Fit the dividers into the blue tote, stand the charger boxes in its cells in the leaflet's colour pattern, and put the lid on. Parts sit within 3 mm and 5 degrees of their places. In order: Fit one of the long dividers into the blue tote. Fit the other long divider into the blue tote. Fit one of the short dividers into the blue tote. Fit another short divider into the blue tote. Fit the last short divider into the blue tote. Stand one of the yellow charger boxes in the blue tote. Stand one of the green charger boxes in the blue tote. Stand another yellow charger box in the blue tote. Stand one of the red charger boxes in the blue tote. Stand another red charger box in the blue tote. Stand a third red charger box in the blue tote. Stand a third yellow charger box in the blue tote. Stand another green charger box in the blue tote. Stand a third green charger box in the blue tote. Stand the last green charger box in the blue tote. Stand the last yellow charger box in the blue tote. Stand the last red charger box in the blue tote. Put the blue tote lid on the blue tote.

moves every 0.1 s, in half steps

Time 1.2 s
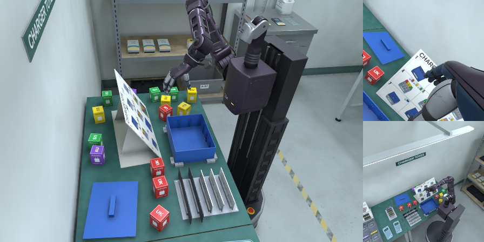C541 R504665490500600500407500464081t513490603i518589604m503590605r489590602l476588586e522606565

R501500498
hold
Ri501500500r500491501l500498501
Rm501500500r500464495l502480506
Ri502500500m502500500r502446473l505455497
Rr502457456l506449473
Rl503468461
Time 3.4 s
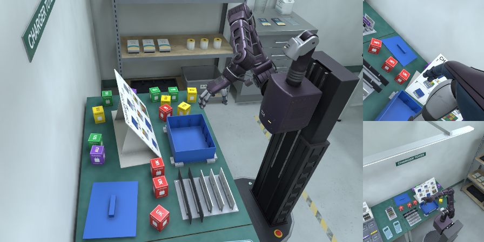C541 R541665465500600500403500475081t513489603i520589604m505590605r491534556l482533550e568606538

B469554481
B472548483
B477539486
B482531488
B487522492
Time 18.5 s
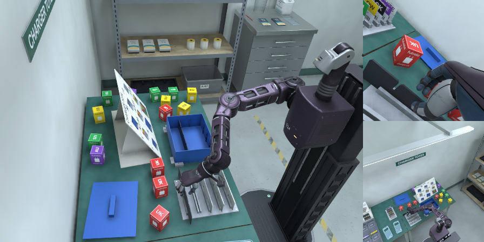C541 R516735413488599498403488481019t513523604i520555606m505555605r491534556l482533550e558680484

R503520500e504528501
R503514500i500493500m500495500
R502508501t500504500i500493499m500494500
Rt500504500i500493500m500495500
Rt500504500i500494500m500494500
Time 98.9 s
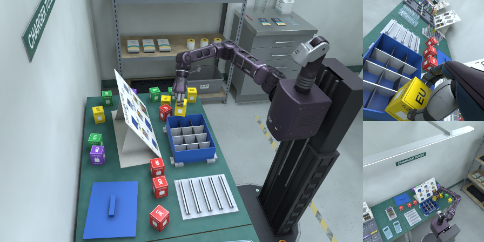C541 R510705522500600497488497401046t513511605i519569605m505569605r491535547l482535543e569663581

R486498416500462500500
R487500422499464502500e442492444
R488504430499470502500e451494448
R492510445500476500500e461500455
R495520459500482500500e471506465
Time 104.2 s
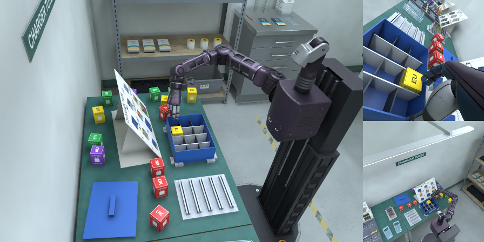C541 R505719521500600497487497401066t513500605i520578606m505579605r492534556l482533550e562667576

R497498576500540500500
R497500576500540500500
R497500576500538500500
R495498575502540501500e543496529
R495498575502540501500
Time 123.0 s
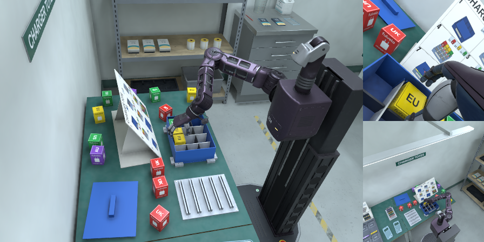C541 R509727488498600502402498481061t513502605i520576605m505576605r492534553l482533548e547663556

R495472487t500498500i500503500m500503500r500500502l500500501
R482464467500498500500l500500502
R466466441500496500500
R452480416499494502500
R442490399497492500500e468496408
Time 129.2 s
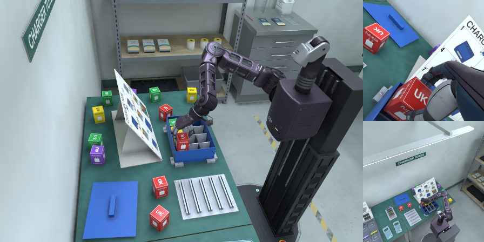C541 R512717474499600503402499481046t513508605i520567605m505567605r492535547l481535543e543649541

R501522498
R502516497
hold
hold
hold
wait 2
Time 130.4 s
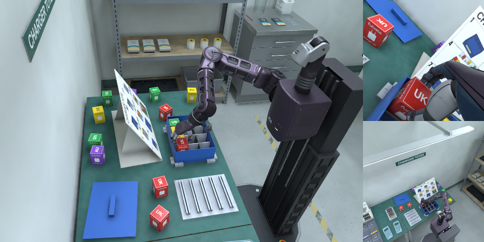C541 R511725474499600503402499481046t513508605i520567605m505567605r492536547l481535543e542654540

R501514498t500499500i500501500m500501500r500499500
R501508498t500497500i500503500m500503500r500499500
R501506498t500496500i500505500m500505500
Rt500495500i500508500m500508500r500500503l500499503
Rt500497500i500506500m500506500r500499503l500499502
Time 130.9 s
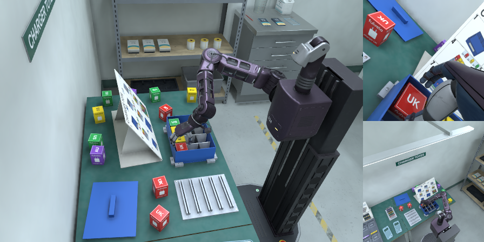C541 R511727473499600503402499481059t513502605i520574605m505574606r492535549l481535544e541656539

Rt500499500r500499506l501498505
Rt500501500l500499502
hold
R504494498r500500502l500500501
R504484498
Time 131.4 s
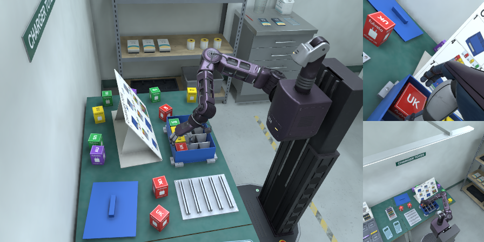C541 R511726473499600503402499481061t513502605i520576605m505576605r492534554l481533547e541656539

R498474489t500498500i500503500m500503500l501499503
R488464469500498500500r500500501e499476477
R476468441499494502500t500498500e493480451
R466478414499492502500e488492430
R459490399499492502500e486510413
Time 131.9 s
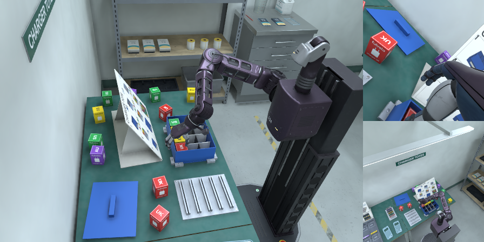C541 R506720461498600502403499477066t512500605i520579605m505579605r492534555l482532550e540652531

R458496394497492500500e489516409
R456498393496492502500e494520405
R456498393496490502500e500526404
R459498399498492503500e506528406
R465500411498492503500e510528414
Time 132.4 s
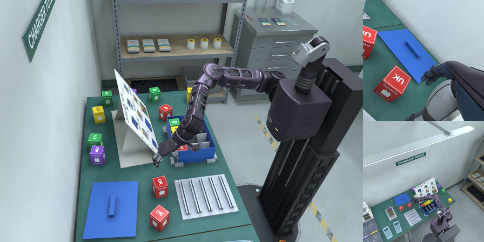C541 R496719437499600500404499471066t512500605i520579605m505579605r492534555l482532550e539658507

R470504425498494503500
R478512442498494503500
R484516464e506540460
R493518483e503532482
R498516496e499524494
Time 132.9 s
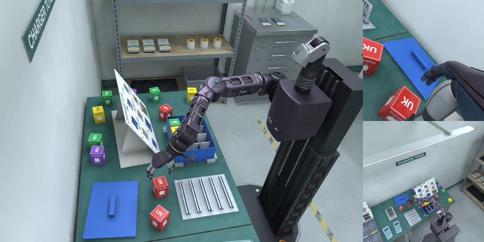C541 R490723425497600499406497467066t512500605i520579605m505579605r492534555l482532550e541666494

hold
hold
R503498500
hold
R503500500
R503506500
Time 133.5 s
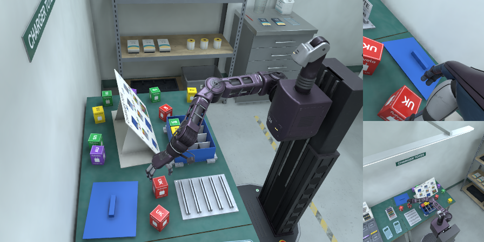C541 R490723425497600499406497467066t512500605i520579605m505579605r492534555l482532550e541667494

R503516500e499520502
R503528500e497532500
R502538501t500504500i500495500m500495500
R500536500e501538498
R501530498t500504500i500495500m500495500e503536502
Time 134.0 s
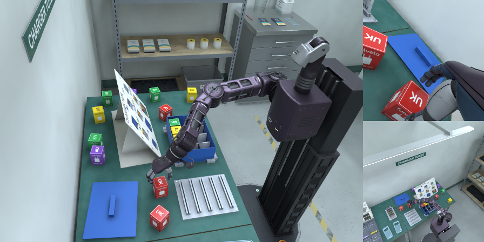C541 R490731425497600499406497467058t513503605i520574605m505575605r492534555l482532550e541673494

R503522500t500504500i500495500m500495500e501530498
R503514500500500500500t500504500i500495500m500495500e501518498
R503506500t500504500i500495500m500495500
Rt500504500i500495500m500495500
Rt500500499i500499500m500499500
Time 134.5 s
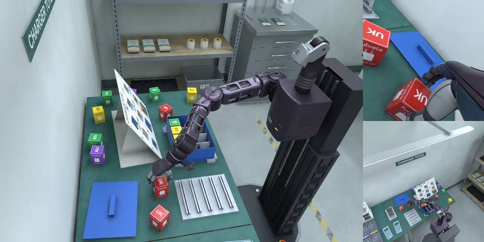C541 R490734425497600499406497467049t513507605i520569605m505569606r492534555l482532550e542678494

Rt500509500i500496500m500496499r500500499l500501499
Rt501519498i499492499m500492498r500500497l500500498
Rt502526496i499488499m500489497
Rt502524496l501500498
Rt502525495i499486498m499486497r500500498l501501498
Rr500500498
R500494500r500500498l500500498
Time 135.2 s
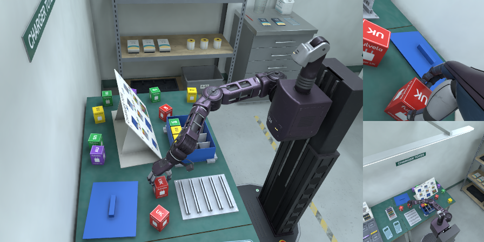C541 R490734425497600499406497467046t513509604i520568605m505568605r492534552l483533547e542678494

R500484500m500487497r500500498l500500498
R502466501e497494508
R505446503r499500498l500500498e496480517
R510428517e490462532
R514412535500498500500
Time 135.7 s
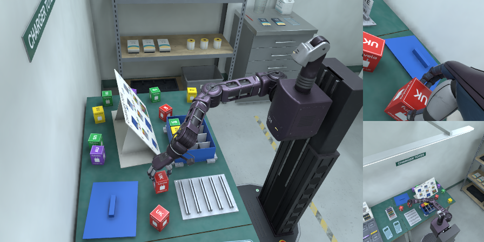C541 R491724426497600499406497467046t513509604i520568605m505568605r492534549l482533544e540673497

R522416558r500501499l500501499
R532428579500496500500
R536450594e491460609
R539464604501496498500e499462615
R542480606e509464615
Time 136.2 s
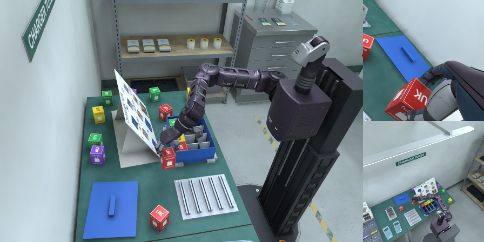C541 R496709443496600498406496465046t513509604i520568605m505568605r492534548l482534543e537663521

R545486609501498498500r500501499l500501500e517464613
R548490608e525468609
R550492605501502498500e532478607
R555494601501506498500e538478598
R561496597501512498500e543472587
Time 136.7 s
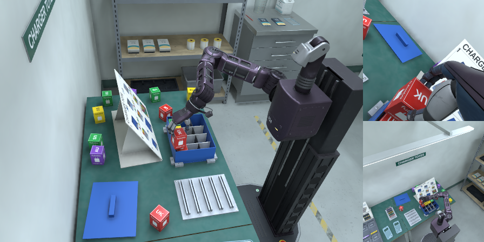C541 R508706469496600498406496465046t513509604i520568605m505568605r492535547l482535543e544656548

R562498589501516498500e545464574
R561502576501520498500e542462555
R552508557501518498500e535464537
R541518542501516498500e524474522
R526522526502510497500e512486511
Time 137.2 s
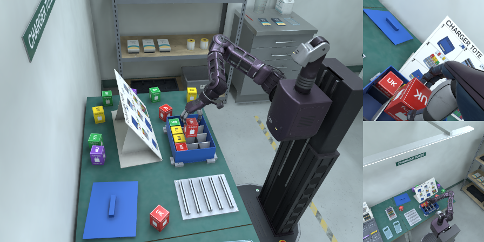C541 R522707489496600499402496479046t513509604i520568605m505568605r492535547l482535543e553648561

R512520511e502498504
R504516501e498502499
hold
R501500498
hold
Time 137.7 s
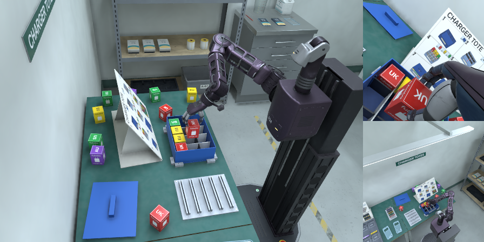C541 R524710491497600499402497481046t513509604i520568605m505568605r492535547l482535543e553648561

hold
R501502498
R500508500
R500520500
R501528498498498499500
R501532498
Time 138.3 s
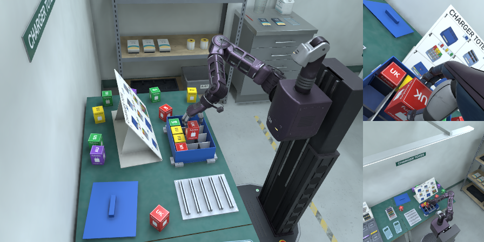C541 R523714491497600499402497481046t513509604i520568605m505568605r492535547l482535543e553650561

R501530498500500500500
R501524498
R502516497
R503508500
R503502500
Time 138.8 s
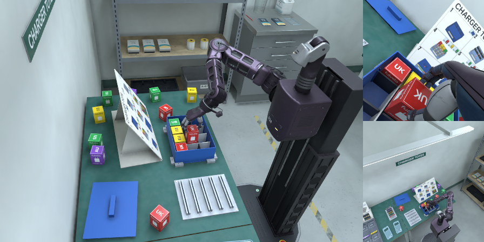C541 R523720491497600499402497481046t513509604i520568605m505568605r492535547l482535543e551654560

hold
hold
R501508498
R501518498
R501526498
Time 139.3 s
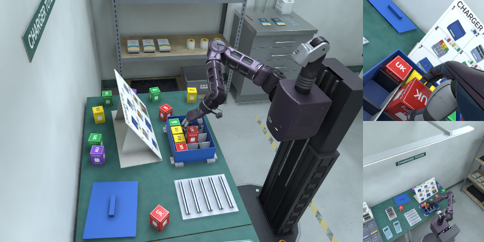C541 R523722491497600499402497481046t513509604i520568605m505568605r492535547l482535543e551655560

R502528497
R502526497e493512495
R501526498t501519497i499490499m500491498r500501500e495510497
R501520498t500507500i500497500m500497500
R503516500t500499500i500501500m500501500r500499500
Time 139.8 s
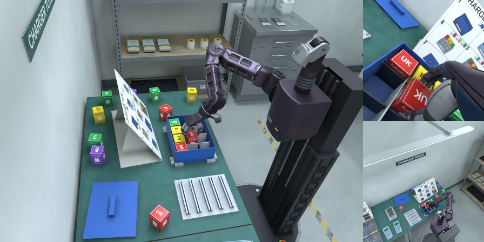C541 R523728491497600499402497481048t513508604i520568605m506568606r492536547l482535543e549658559

R501508498t500497500i500503500m500503500r500499500
R501504498t500496500i500505500m500505500
Rt500494500i500508500m500508500r500500503l500498502
Rt500496500i500505500m500505500r500499503l500499502
Rt500499500r500499506l500498505
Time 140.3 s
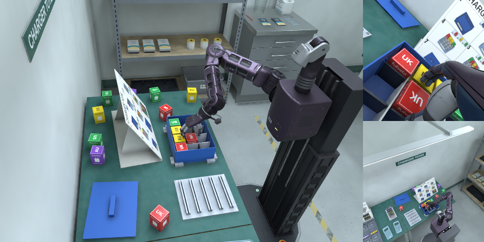C541 R523729491497600499402497481061t513502605i520576605m506576606r492534549l482534544e549659559

hold
Rl500500502
R501494498r500500502l501500502
R501486498r500500502l501500502
R498470506500498500500t500497500i500503500m500503500
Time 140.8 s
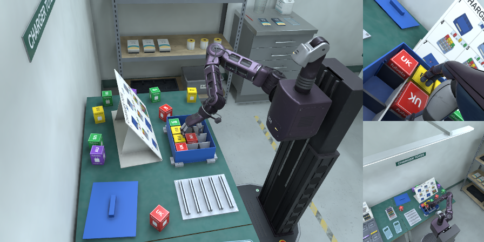C541 R523728491497600499402497481061t513503605i520576605m506576605r492534555l482533549e549659559

R489456522500494500500
R475454546500486500500
R459468571500478500500
R448482590500474500500
R442492599499472502500e571534576
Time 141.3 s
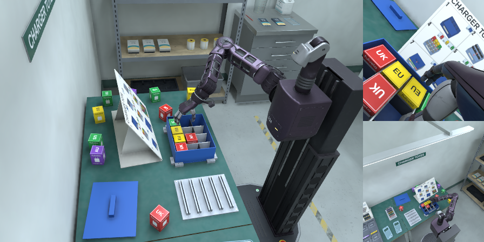C541 R514720507498600498406497466066t512500605i520579605m506579605r492534555l482533550e561657574

R442496601500472503500e565540564
R442498601502472501500e550526543
R442498601502470501500
R443498597502470501500
R446500592502472501500
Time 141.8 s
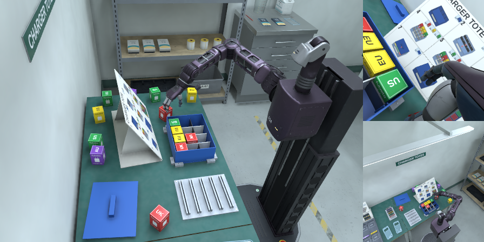C541 R500719532498600498417497444066t512500605i520579605m506579605r492534555l482533550e573662584

R451500583502476501500
R459504567500480503500
R469510549500484503500
R481516533502488501500
R491518516
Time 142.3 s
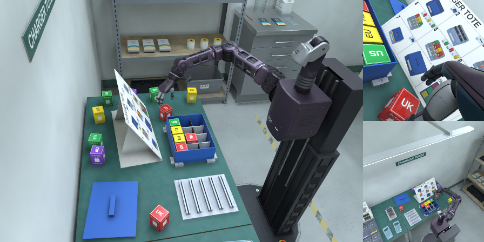C541 R491722546498600497426496433066t512500605i520579605m506579605r492534555l482533550e571666583

R498514503
hold
hold
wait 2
R503506500
R503514500
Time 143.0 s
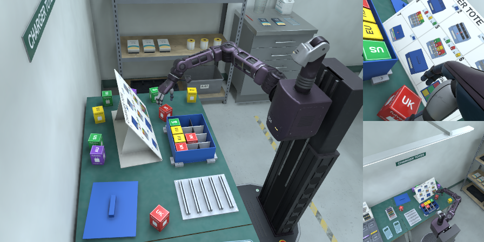C541 R491724547497600498426497432066t512500605i520579605m506579605r492534555l482533550e570666582

R504528498
R502536497t500505500i500495500m500495500
R502536497
R501530498i500495500m500495500
R501522498t500505500i500495500m500495500
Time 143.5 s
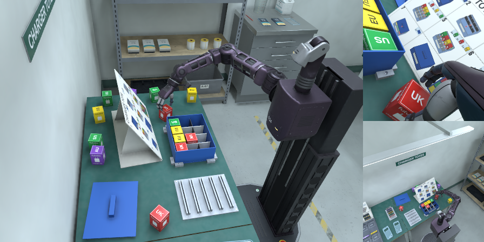C541 R491731547498600498426497432058t513504605i520574605m506575605r492534555l482533550e569669582

R501514498i500495500m500495500
Rt500504500i500495500m500495500
Rt500504500i500495500m500495500
Ri500498500m500498500
Rt501513499i499495500m500494499r500500498l500500499
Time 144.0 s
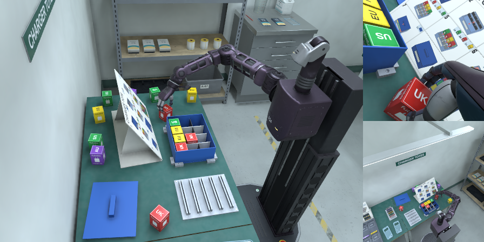C541 R491734547497600498426497432049t513507605i520569605m506569606r492534555l482533550e569670581

Rt501523497i499490499m499490498l500500498
Rt502525496i499488499m499489497r500500497
Rt502525495i499486498m499486496l501500498
Rr500500498l501500498
Rm500487497r500500498
R501494498t501525495r500500498l500500498
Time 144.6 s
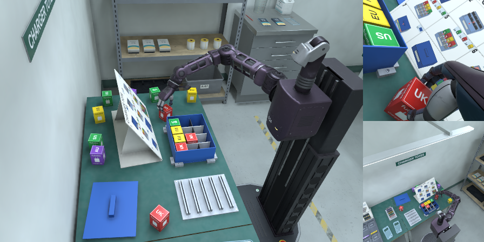C541 R491734547498600498426497432046t513510604i520568605m505568605r492534551l483533546e569670582

R501484498e503490500
R502466497r500500498l500500498e503484502
R503444495e507480505
R506422495e516474509
R510402493500504500500r500501498l500501499
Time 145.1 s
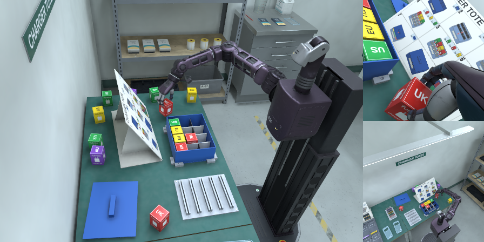C541 R492721546497600498426496433046t512510604i520568605m505568605r492534549l482533544e570666583

R521398481500510500500
R536408464500520500500
R552432448500530500500
R561466438500536500500r499501499l500501499
R568490433498538499500
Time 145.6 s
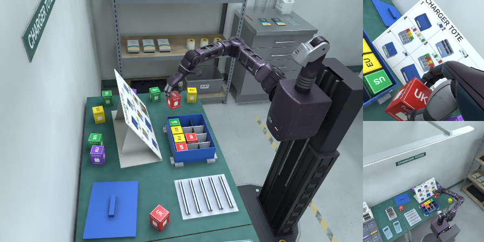C541 R503705536496600499413496450046t512510604i520568605m505568605r492535547l482534543e578661587

R566500432498538499500
R564502435498538499500
R556502442500534500500e489484492
R547510452500528500500
R534520466500520500500
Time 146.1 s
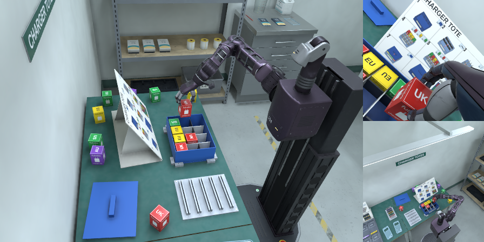C541 R515706523496600500403496475046t512510604i520568605m505568605r491535547l482535543e577659586

R521526478498514499500
R511522488
R503514495
hold
hold
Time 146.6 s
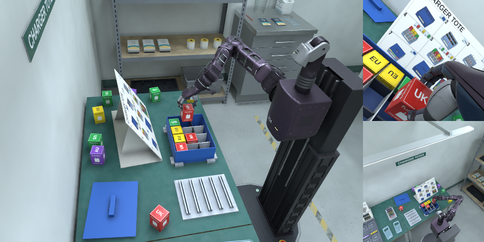C541 R518711520496600499402496481046t512510604i520568605m505568605r491535547l482535543e575659585

hold
R500502497500500497500
R500506497
R500520497498500499500
R501530498
R501534498
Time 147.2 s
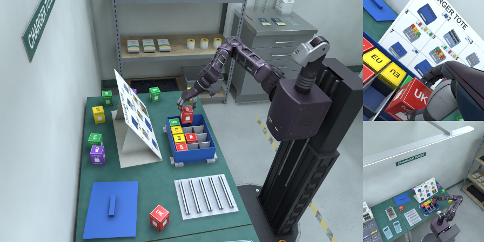C541 R518714520497600498402497481046t512510604i520568605m505568605r491535547l482535543e574660584

R501530498
R501524498
R501516498
R501508498
hold
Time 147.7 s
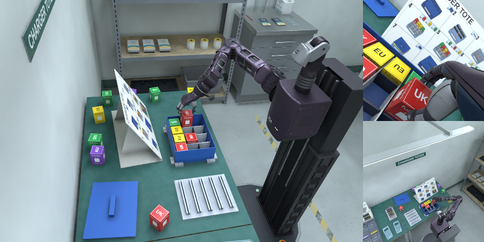C541 R518720520497600498402497481046t512510604i520568605m505568605r491535547l482535543e573662584

hold
hold
R501508498
R501518498
R501524498
R501526498
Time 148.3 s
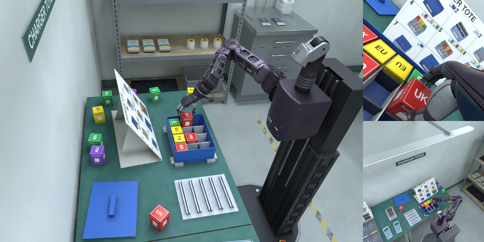C541 R518723520497600498402497481046t512510604i520568605m505568605r491535547l482535543e573663584

R501526498
R501524498t501519497i499490499m500491498r500501500
R501520498t500507500i500497500m500497500
R501514498t500499500i500501500m500501500r500499500
R501510498t500497500i500503500m500503500r500499500
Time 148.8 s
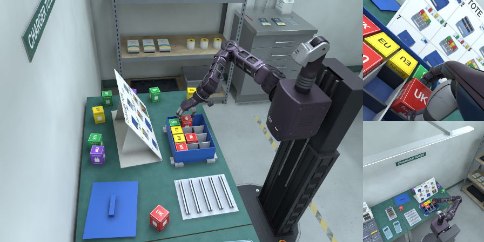C541 R518728520497600498402497481048t512508605i520568605m506569605r491536547l482535543e572665583

R501506498t500496500i500505500m500505500e502514501
Rt500494500i500508500m500508500r500500503l500500502
Rt500496500i500505500m500504500r500499503l500499503
Ri500502500r500499506l501498505
Rl500499503
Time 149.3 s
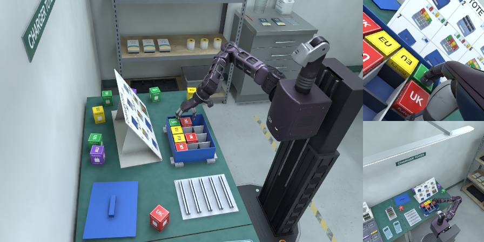C541 R518729520497600498402497481061t512502605i520576606m506576605r492534550l482534545e572667583

Rt500501500
R501494498r500500502l500500501
R501486498r500500502l500500501
R504472505t501497500i500503500m500503500l500500501
R504456518l500500501
